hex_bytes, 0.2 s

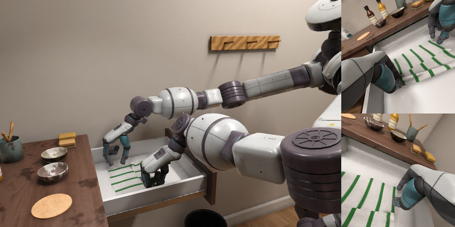R -230 505 915, 2 99 -13, -97 -1 -24, 14, tips 22 34 153, 23 83 154, 9 54 92. L -60 520 755, -3 99 12, 90 -3 43, 0, tips 21 -45 152, 24 -74 154, 9 -54 82. Camera 1275, 0 31 95, 100 1 0

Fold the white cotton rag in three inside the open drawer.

80483F8A08208007D2DE58017E280D8008178098008008008008037F37E67F77FAFFF80080080080080080080080882E
